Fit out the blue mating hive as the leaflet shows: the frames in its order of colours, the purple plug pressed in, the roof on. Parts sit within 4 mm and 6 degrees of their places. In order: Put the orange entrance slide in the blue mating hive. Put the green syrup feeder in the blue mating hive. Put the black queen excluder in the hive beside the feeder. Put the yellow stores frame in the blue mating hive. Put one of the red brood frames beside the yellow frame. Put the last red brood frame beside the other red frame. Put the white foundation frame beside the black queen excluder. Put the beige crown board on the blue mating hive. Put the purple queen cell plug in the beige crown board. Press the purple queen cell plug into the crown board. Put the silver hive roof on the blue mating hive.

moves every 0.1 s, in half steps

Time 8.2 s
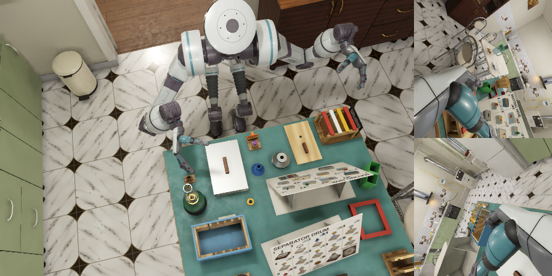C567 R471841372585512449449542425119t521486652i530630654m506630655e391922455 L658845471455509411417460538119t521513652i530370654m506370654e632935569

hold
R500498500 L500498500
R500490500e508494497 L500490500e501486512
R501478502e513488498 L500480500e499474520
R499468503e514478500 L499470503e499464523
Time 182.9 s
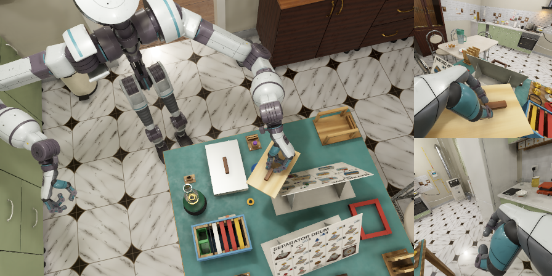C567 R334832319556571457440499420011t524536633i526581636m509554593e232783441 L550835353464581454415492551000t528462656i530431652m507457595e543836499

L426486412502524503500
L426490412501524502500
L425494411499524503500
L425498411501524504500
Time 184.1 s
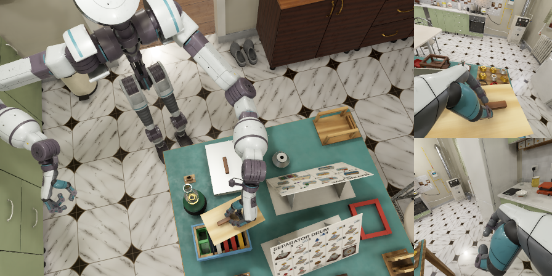C567 R334832319556571457440499420011t524536633i526581636m509554593e232783441 L503844302443580485454484587000t528462656i530431652m507457595e519828444

L443578434501524502500
L452588443501522502500
L461594454503520501500
L476588468502516499500
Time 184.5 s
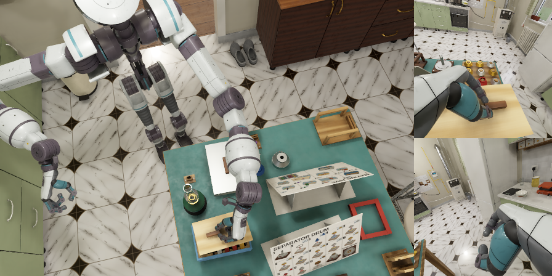C567 R334832319556571457440499420011t524536633i526581636m509554593e232783441 L493861291440580497470481593000t528462656i530431652m507457595e505825430

L484576480500512500500
L490560490500508500500
L494542495
L499518496499502498500
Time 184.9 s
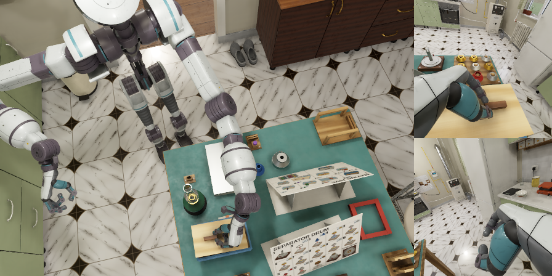C567 R334832319556571457440499420011t524536633i526581636m509554593e232783441 L490872288440580502477480595000t528462656i530431652m507457595e497823424

hold
hold
hold
hold
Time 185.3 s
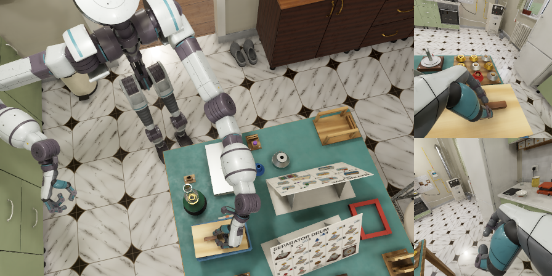C567 R334832319556571457440499420011t524536633i526581636m509554593e232783441 L490874287440580501477481595000t528462656i530431652m507457595e497823424

L504506502499496498500
L508512504498494497500
L509520506501494497500
L505518504
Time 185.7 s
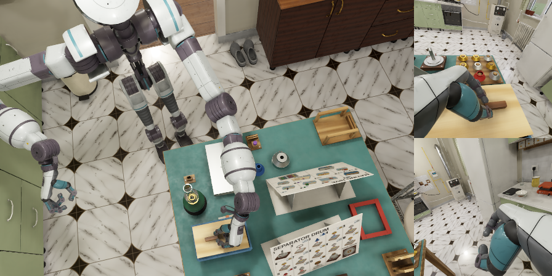C567 R334832319556571457440499420011t524536633i526581636m509554593e232783441 L491876288441581499474482595000t528462656i530431652m507457595e498826426

L501516502500498500500
L500514500
L501510502
L502504503
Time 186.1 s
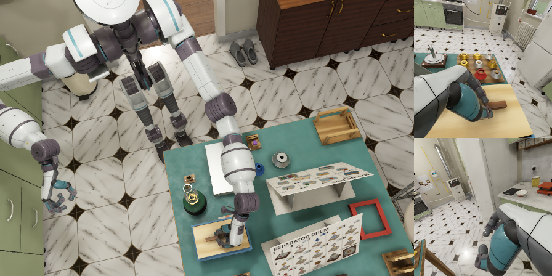C567 R334832319556571457440499420011t524536633i526581636m509554593e232783441 L492879288441581499473482595000t528462656i530431652m507457595e497827426

L504504507
L504502507
L502502503
L500502500502500499500
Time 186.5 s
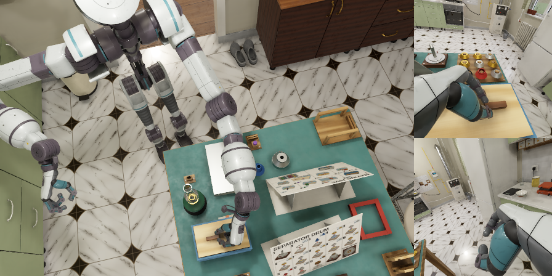C567 R334832319556571457440499420011t524536633i526581636m509554593e232783441 L492880289441581499473482595000t528462656i531431652m507457595e498828427

L500504500
L500502500503500498500
L500504500
L499504498
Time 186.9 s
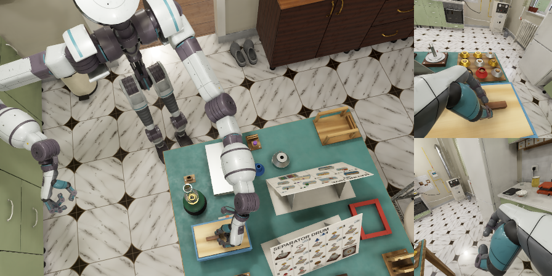C567 R334832319556571457440499420011t524536633i526581636m509554593e232783441 L492880289442582500473481594000t527462656i531431652m507457595e497826426

L499506498502502499500
L499502498
L499500498502500499500
hold
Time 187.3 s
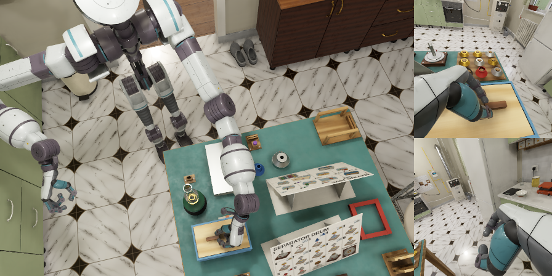C567 R334832319556571457440499420011t524536633i526581636m509554593e232783441 L492881289442582501473480594000t528462656i530431652m507457595e496825425

hold
hold
hold
Lt507514499i500492500
Lt512512498i499491500
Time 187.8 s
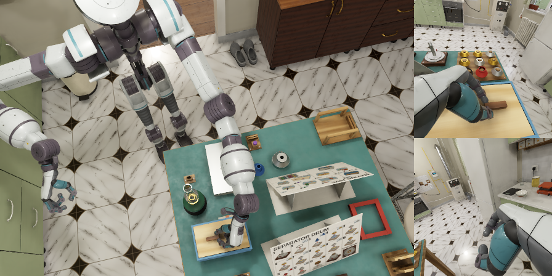C567 R334832319556571457440499420011t524536633i526581636m509554593e232783441 L492881289443582501473480594000t528464656i530431652m507457595e496825425

Lt516511497i498491500
L500500500t502510498i499492499
Lt493502500i501488501
Lt490498501i502486502
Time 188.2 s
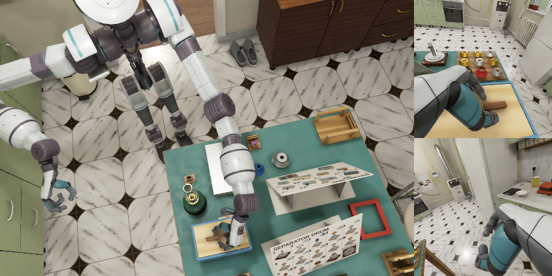C567 R334832319556571457440499420011t524536633i526581636m509554593e232783441 L492881289443582501473480594019t535477654i530418652m507457595e496825425

Lt493496501i504482503
Li503485502
Li502490502
Li499499502
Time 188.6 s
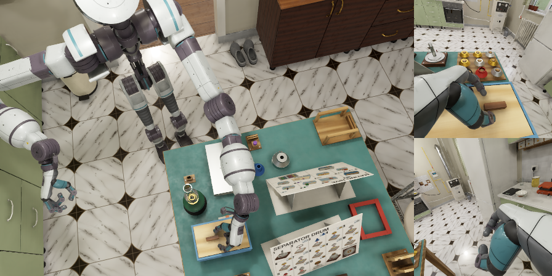C567 R334832319556571457440499420011t524536633i526581636m509554593e232783441 L492881289443582501473480594021t530474655i533407654m507457595e496825425

Li497505502
hold
L498508501503500501500
L499504503
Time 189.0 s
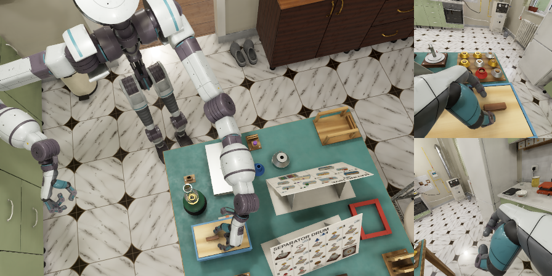C567 R334832319556571457440499420011t524536633i526581636m509554593e232783441 L492880288442582500473481594020t530474655i531410656m507457595e496825425

L499492503
L501470504
L503446505t500499500i499501500
L513436523498498501500t500497500e545504535
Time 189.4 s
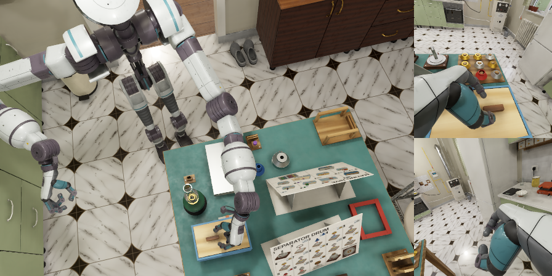C567 R334832319556571457440499420011t524536633i526581636m509554593e232783441 L492875289442582501473480594018t530473655i530412656m507457595e499825426

L527448557497494499500t500497499
L542470590496490501500t500497499
L549482607494490502500
L552494612494490502500
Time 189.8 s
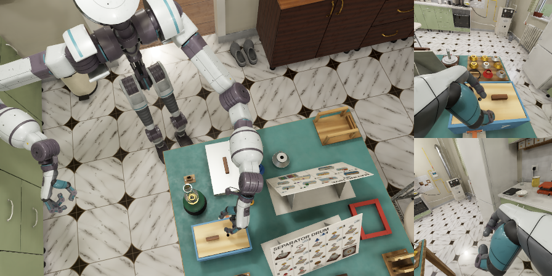C567 R334832319556571457440499420011t524536633i526581636m509554593e232783441 L500867306443582494466484593015t530470654i530412656m507457595e514835445

L549502612494490502500t499499500
L546510611494488502500
L546516611495488503500
L548518610495490503500
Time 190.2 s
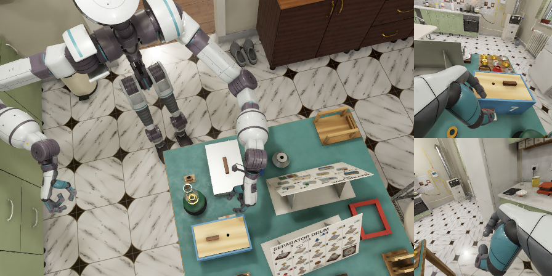C567 R334832319556571457440499420011t524536633i526581636m509554593e232783441 L508868325444582486459488590014t529469654i530412656m507457595e525846470

L549520612494490502500e539524626
L548524610496490501500
L548526610496490501500
L547526608496490501500
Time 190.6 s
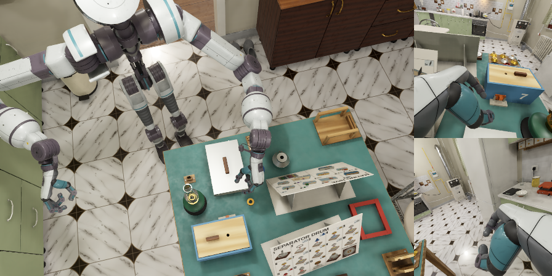C567 R334832319556571457440499420011t524536633i526581636m509554593e232783441 L520873350445581477451492587014t529469654i530412656m507457595e533850495

L545528609494490499500
L544528608494490499500
L546530607496490501500
L546530607496490501500
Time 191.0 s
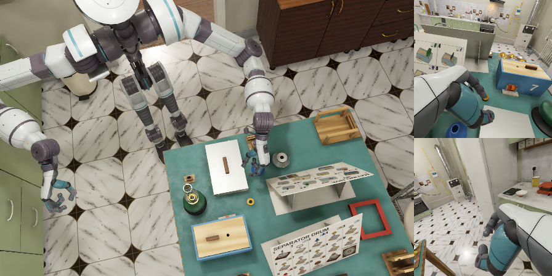C567 R334832319556571457440499420011t524536633i526581636m509554593e232783441 L528878368448580471446495584014t529469654i530412656m507457595e536850521

L546528607494490499500e509472624
L543530606494490499500e507462621
L545528605494490499500
L545528605494490499500
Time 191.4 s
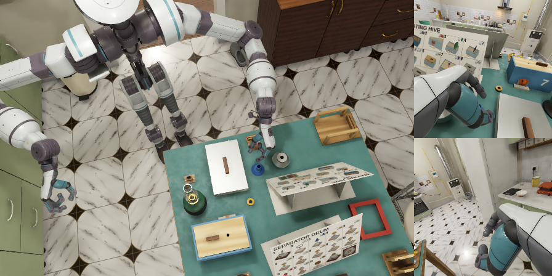C567 R334832319556570457440499420011t524536633i526581636m509554593e232783441 L538883389451579463439499580014t529469654i530412656m507457595e537843545

L546530607496492501500
L543528606496492501500
L544524603496492498500
L540524594497492499500
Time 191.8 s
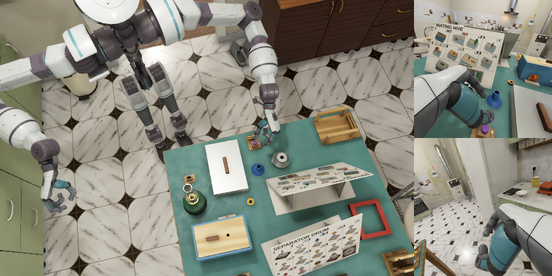C567 R334832319556571457440499420011t524536633i526581636m509554593e232783441 L548889413455578457434503575014t529469654i530412656m507457595e538831566

L535518580497494499500
L526514562497496499500e508436543
L518510544e509448528
L511508527500498500500e506468513
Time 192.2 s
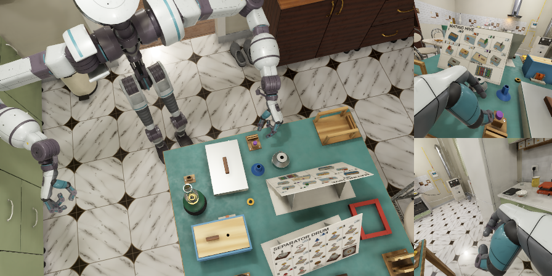C567 R334832319556571457440499420011t524536633i526581636m509554593e232783441 L553892425456577454432505573014t529469654i530412656m507457595e539818576

hold
hold
L500502500
hold
L499500498
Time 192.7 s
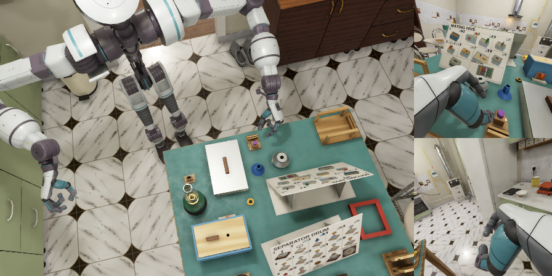C567 R334832319556571457440499420011t524536633i526581636m509554593e232783441 L554892426456577454431504573014t529469654i530412656m507457595e539816577

L492506496
L485512488
L474520479501500502500
L465526470
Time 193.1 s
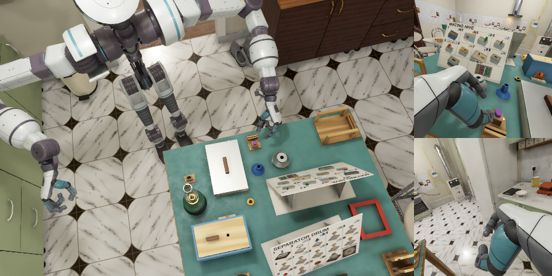C567 R334832319556571457440499420011t524536633i526581636m509554593e232783441 L552894424456577454432504573014t529469654i530412656m507457595e537822576

L460532467501500502500
L461534468
L473534477
L485532488
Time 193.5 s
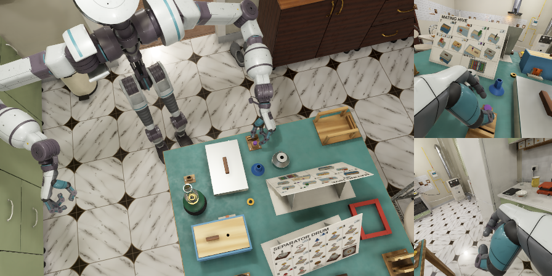C567 R334832319556571457440499420011t524536633i526581636m509554593e232783441 L543901417455577455432503573014t529469654i530412656m507457595e532835572

L495530496
L499524498
L502514499
hold
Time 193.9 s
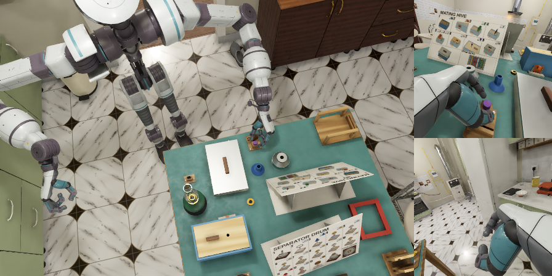C567 R334832319556571457440499420011t524536633i526581636m509554593e232783441 L543906417455577455432503573014t529469654i530412656m507457595e531838571

hold
hold
L497498499499500503500
L498496497
hold
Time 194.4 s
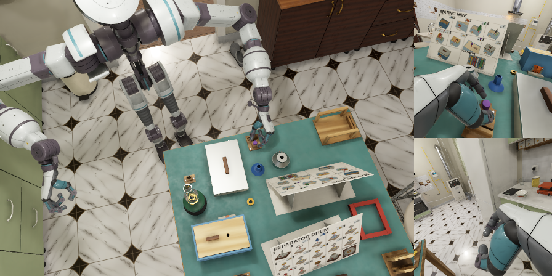C567 R334832319556571457440499420011t524536633i526581636m509554593e232783441 L542905417455577455432502573014t529469654i530412656m507457595e531838570

hold
hold
hold
Lt500489500i500509501
Li501509501
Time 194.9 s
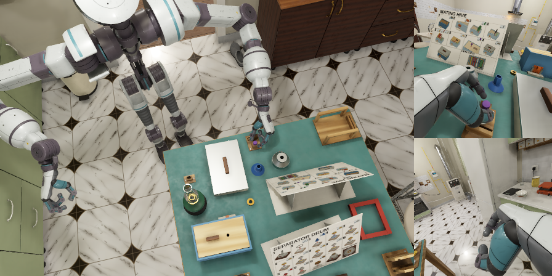C567 R334832319556571457440499420011t524536633i526581636m509554593e232783441 L542905416454577455432502573007t529464654i530416656m507457595e531838570

Li501509500
Li500512498
Lt500498499i499514497
Lt500496499i499514497
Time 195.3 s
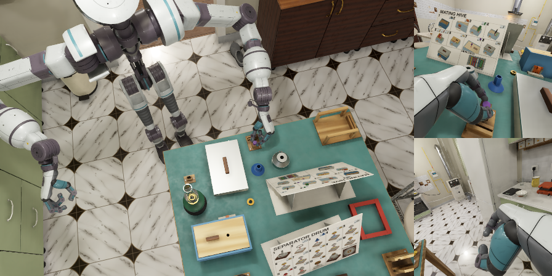C567 R334832319556571457440499420011t524536633i526581636m509554593e232783441 L542905416454577455432502573001t529462655i530425656m507457595e531838570

Lt500492498i499515496
Lt500488497i499516495
Lt500485496
Lt501483495i500515495
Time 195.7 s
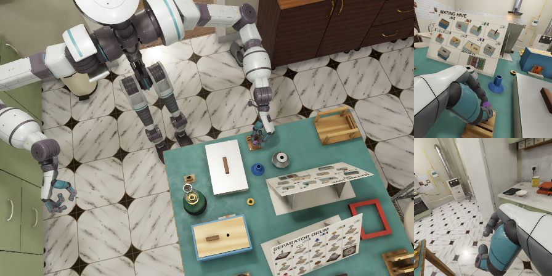C567 R334832319556571457440499420011t524536633i526581636m509554593e232783441 L542905416454577455432502573000t529462654i529426656m507457595e531838570

hold
hold
hold
L500492500
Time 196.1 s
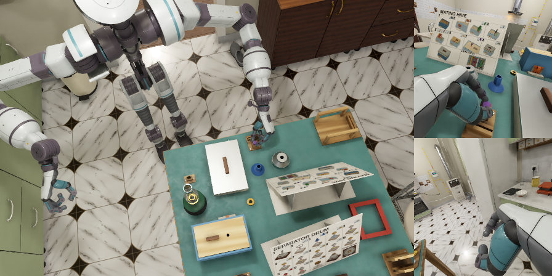C567 R334832319556571457440499420011t524536633i526581636m509554593e232783441 L542905416454577455432502573000t529461654i530426656m507457595e531838570

L498484501
L500474500
L500468500
L500460500
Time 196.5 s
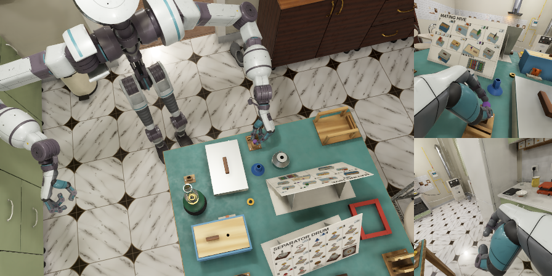C567 R334832319556571457440499420011t524536633i526581636m509554593e232783441 L542900416455577455432503573000t529461654i530426656m507457595e532836571

L500458500
L500464500
L500472500
hold
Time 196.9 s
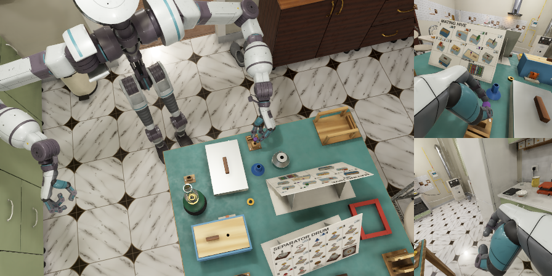C567 R334832319556571457440499420011t524536633i526581636m509554593e232783441 L542893416455577455432502573000t529461654i530426656m507457595e533833572

L500494500
hold
hold
hold
L497494492
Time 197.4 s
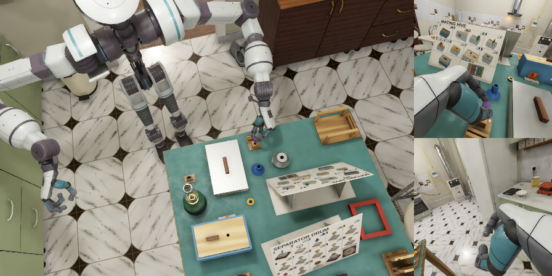C567 R334832319556571457440499420011t524536633i526581636m509554593e232783441 L542893416454577455432502573000t529461654i530426656m507457595e534832572

L494486480
L489474462
L484466448
L479456430
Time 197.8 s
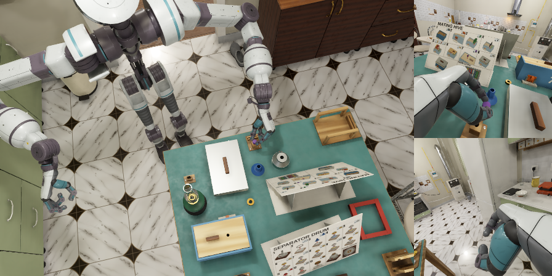C567 R334832319556571457440499420011t524536633i526581636m509554593e232783441 L540888410454577455432502573000t529461654i530426656m507457595e533836567

L474452416502500499500
L472452405
L471456401
L470462399500500500500
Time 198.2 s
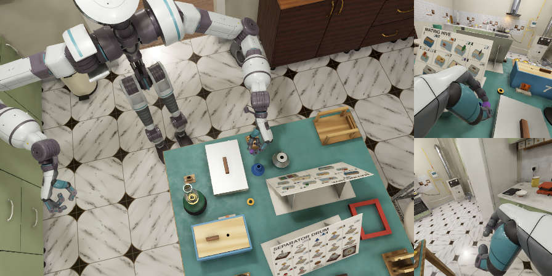C567 R334832319556571457440499420011t524536633i526581636m509554593e232783441 L535880394455577456432502573000t529461654i530426656m507457595e533847550

L469464398
L468468396
L467470394500500500500
L467474394
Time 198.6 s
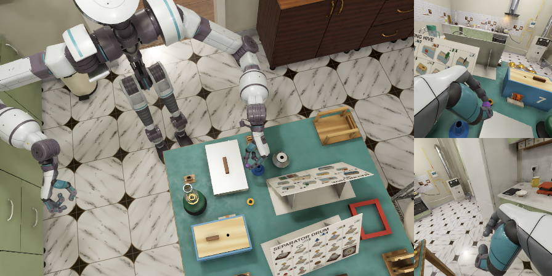C567 R334832319556571457440499420011t524536633i526581636m509554593e232783441 L528872370454577456432501573000t529461654i530426656m507457595e531855527

L469474393
L469478393500500500500
L469482393
L467484394
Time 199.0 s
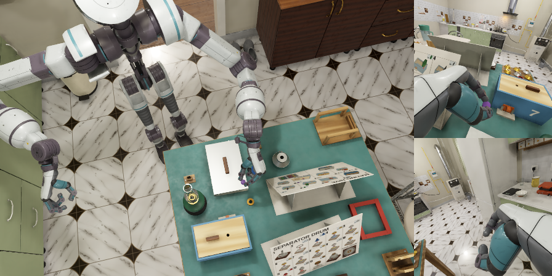C567 R334832319556571457440499420011t524536633i526581636m509554593e232783441 L521867349454577457433501574000t529461654i530426656m507457595e527858503

L466488393
L466490393502500499500
L467494392
L467498392
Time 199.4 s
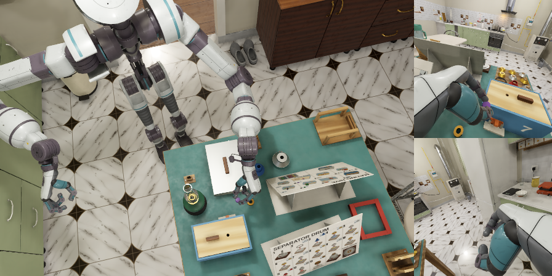C567 R334832319556571457440499420011t524536633i526581636m509554593e232783441 L515865330453578458433500574000t529461654i530426656m507457595e521857481

L467504392
L469510393
L470514399500498500500
L473520414
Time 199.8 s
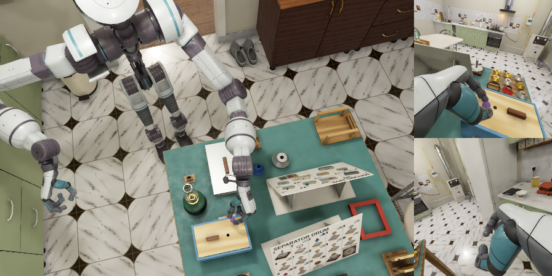C567 R334832319556571457440499420011t524536633i526581636m509554593e232783441 L508866308453578458433500574000t529461654i530426656m507457595e512853460

L479520430
L488520450
L493514468
L498510487
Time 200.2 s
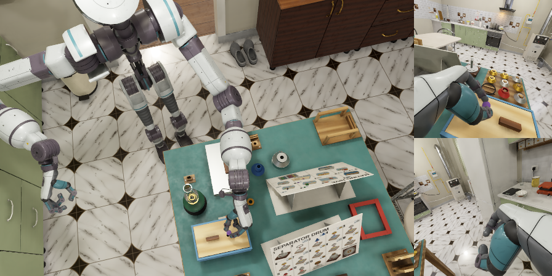C567 R334832319556571457440499420011t524536633i526581636m509554593e232783441 L503869294454578458433500574000t529461654i530426656m507457595e505849450

hold
L500502500
hold
hold
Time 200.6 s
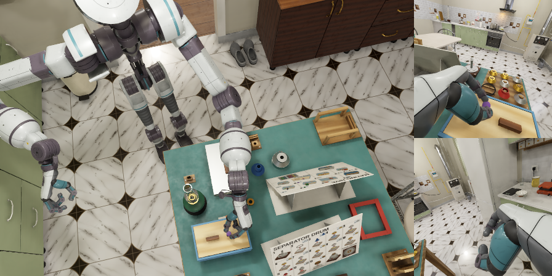C567 R334832319556571457440499420011t524536633i526581636m509554593e232783441 L503870293454578458433500574000t529461654i530426656m507457595e505850450

hold
L497506502497502499500
L495512503496502501500
L494518502
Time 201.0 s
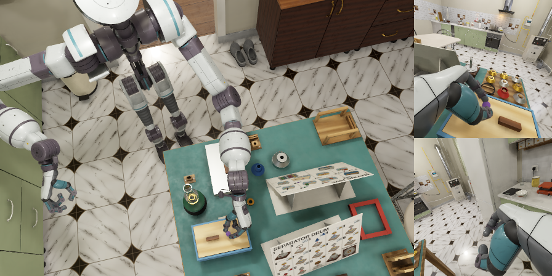C567 R334832319556571457440499420011t524536633i526581636m509554593e232783441 L502872293453577457433502574000t529461654i530426656m507457595e505851450

L497518499497500502500e502506506
L497518499
L501516502
L500510500
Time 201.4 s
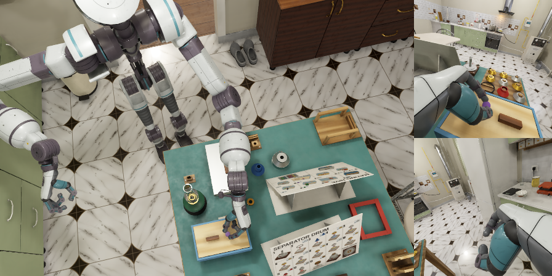C567 R334832319556571457440499420011t524536633i526581636m509554593e232783441 L502875293453576456433502575000t529461654i530426656m507457595e504852451

L503510501
L500514500
L500514500
L500512500
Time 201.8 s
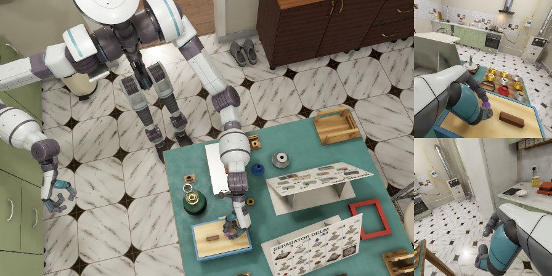C567 R334832319556571457440499420011t524536633i526581636m509554593e232783441 L502877293453576456433502575000t529461654i530426656m507457595e504852452

L500510500
L500508500
L500508500
L500508500
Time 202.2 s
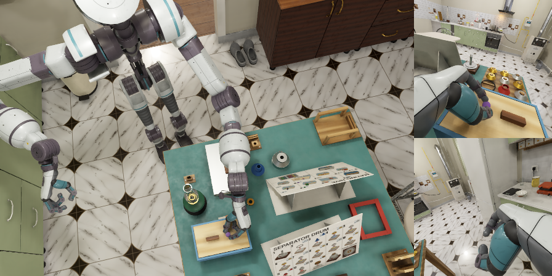C567 R334832319556571457440499420011t524536633i526581636m509554593e232783441 L502879293453576456433502575000t529461654i530426656m507457595e504853452

L500508500
L500508500
L500506500
L500504500
